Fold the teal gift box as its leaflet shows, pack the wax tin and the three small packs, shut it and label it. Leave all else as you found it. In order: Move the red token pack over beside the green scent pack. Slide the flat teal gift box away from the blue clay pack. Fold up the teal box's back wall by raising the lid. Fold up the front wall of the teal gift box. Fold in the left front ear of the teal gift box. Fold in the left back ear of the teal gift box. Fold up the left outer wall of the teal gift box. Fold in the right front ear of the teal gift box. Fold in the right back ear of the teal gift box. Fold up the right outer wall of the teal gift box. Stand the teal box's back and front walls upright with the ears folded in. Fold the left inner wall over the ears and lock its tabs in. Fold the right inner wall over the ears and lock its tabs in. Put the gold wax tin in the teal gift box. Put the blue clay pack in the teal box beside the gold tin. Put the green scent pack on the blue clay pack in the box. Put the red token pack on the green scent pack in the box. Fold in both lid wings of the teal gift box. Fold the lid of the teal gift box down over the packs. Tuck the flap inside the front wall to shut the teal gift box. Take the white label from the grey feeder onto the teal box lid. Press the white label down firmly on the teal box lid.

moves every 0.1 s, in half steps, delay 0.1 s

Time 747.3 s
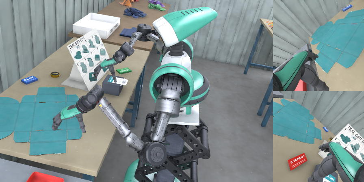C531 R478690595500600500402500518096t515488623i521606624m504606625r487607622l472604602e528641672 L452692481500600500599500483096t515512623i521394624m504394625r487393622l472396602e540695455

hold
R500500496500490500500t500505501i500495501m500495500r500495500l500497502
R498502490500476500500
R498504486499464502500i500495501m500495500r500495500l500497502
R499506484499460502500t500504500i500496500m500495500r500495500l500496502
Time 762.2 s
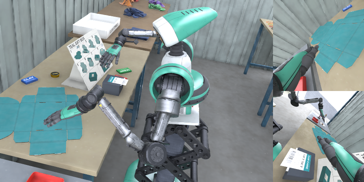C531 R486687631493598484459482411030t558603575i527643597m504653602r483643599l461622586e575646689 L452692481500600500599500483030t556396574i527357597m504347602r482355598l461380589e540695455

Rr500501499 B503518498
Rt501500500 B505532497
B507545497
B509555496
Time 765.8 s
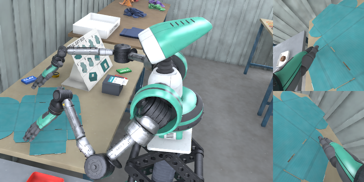C531 R402715592522597505405523477029t556604574i527644597m504653602r482645598l460623585e497655603 L426715491522598505595478522030t555396574i527357597m504347602r482355598l461380589e490700437

L496510498
hold
hold
hold
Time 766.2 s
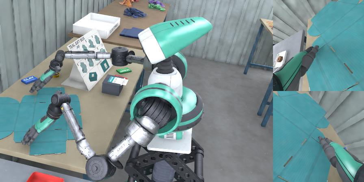C531 R401718592522597505405522477029t556604574i527644597m504653602r482645598l460623585e496656602 L425718491521598505595478522030t555396574i527357597m504347602r482355598l461380589e491701436

hold
R502510501 L502512501
R505522503500502500500 L505522504501500498500
R510526503e505504507 L507526508
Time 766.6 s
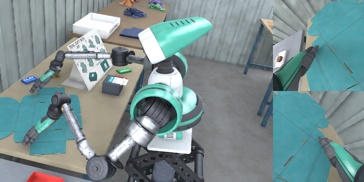C531 R401720592522597505405522478029t556604574i527644597m504653602r482645598l460623585e496657602 L425720491522597505595478522030t555396574i527357597m504347602r482355598l461380589e492701436

R513522500 L510520511
R521510497 L517512515m501500499
R530506492 L524508518m502501501
R523502493 L519504516m503503504
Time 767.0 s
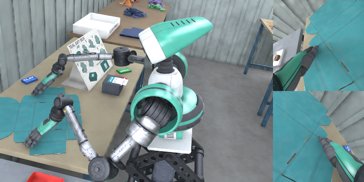C531 R404723592521598505405522478030t556604574i527644597m504655600r482645598l460623585e498657605 L427723493521598505595478523032t555396574i527356597m503343598r482355598l461380589e493702437

R512502499 Lm502503504
Rm501498503 Lm502505506
Rm501497503
Rm501497504 Lm502506507
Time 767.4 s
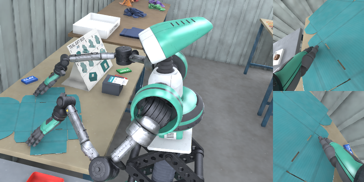C531 R407723591521598505405521478030t556604574i527644597m504655600r482645598l460623585e501657608 L429723495521598505595479523032t555396574i527356596m504343598r482355597l461380589e494703437

L502502501m502506507
Rm502496504 Li500501501m503507508 B498499500
Rm501497503 B497499500
Rm502497504 Lm503508509 B495499500
Rm502496505 B494500500
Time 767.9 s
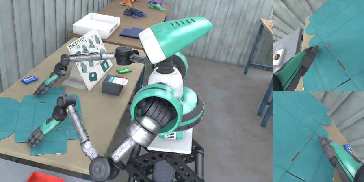C531 R407723591521598505405521478030t556604574i527644597m504655600r482645598l460623585e502657608 L429723495520598505595479523031t555396574i527357597m504344598r482355597l461380589e494703437

Rm502495505 L502504501500500496500i500499500m502508509 B493500500
Rm502494506 Lm501509510 B492500500
B491500500
Li500500499m500509510 B490500501
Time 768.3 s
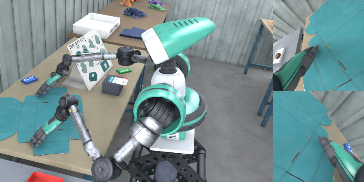C531 R410723591521598505405521478029t556604574i527644597m503654601r482645598l460623585e504657608 L432723495520598505595479523031t555396574i527356597m506345600r482355597l461380589e497703437

L504504500i500499498 B490499501
Rm503495505 Li500500499m500509510 B490499501
B489499500
R501502498m504495506 Li500501501m499509509 B489500500
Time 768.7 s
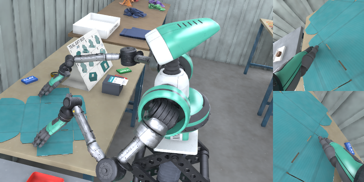C531 R414723590521598505405521478029t556604574i527644597m503653601r482645598l460623585e508657607 L436722494520598505595479523031t555396574i527356596m506346601r482355597l461380589e501703436

Lm499508508 B489500500
B489500500
Rm504496505 Lm499509508 B489499500
B489499501
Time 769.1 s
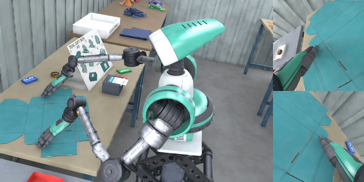C531 R418723589520598505405521478029t556604574i527644597m504653602r482645598l460623585e513657606 L440722493520598505595480523030t555396574i527357596m505347602r482355597l461380589e505703436

B490499501
Rm503495505 B491500500
Rm503494506 Lm500508508 B492500500
Rm503495505 B493500500
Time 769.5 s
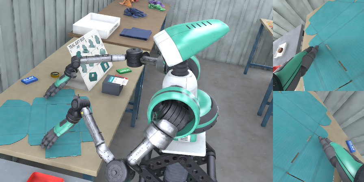C531 R423723589520598505405521478029t556604574i527644597m505653602r482645598l460623585e517657606 L445722492520598505595480523029t555396574i527357596m504348603r482355597l461380589e510703435

Rm503496504 B494500500
Lm500508509 B495500500
B496500500
hold
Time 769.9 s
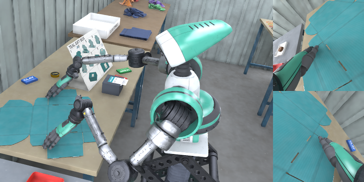C531 R425723588520598505405521478029t556604574i527644597m505653602r482645598l460623585e519657605 L447722492520598505595480523030t555396574i527357596m504347602r482355597l461380589e512703434

hold
B499500500
B497500500
Lm501508508 B495499501
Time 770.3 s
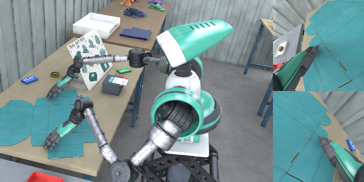C531 R425723588520598505405521478029t556604574i527644597m505653602r482645598l460623585e520657605 L448722492520598505595480523030t555396574i527357596m504347602r482355597l461380589e513703434

B494499501
B492500500
Rm502496504 B491500500
B490500500
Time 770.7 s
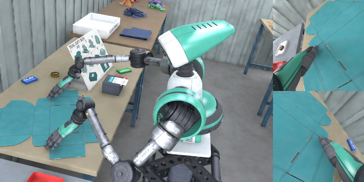C531 R428723588520598505405521478030t556604574i527644597m505654601r482645598l460623585e523657605 L450722491520598505595480523030t555396574i527357596m504347602r482355597l461380589e516703434

B490499501
Rm503496504 B489499500
Rm503496505 B489499500
B490500500
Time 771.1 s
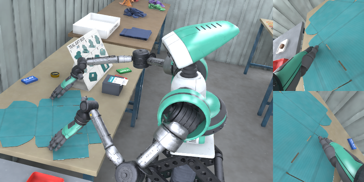C531 R431723587521598505405521478029t556604574i527644597m504653602r482645598l460623585e526657604 L454722490520598505595480523030t555396574i527357596m505347602r482355597l461380589e519703433

Lm500508508 B491500500
B492500500
B493500500
Rm503496504 B495500501
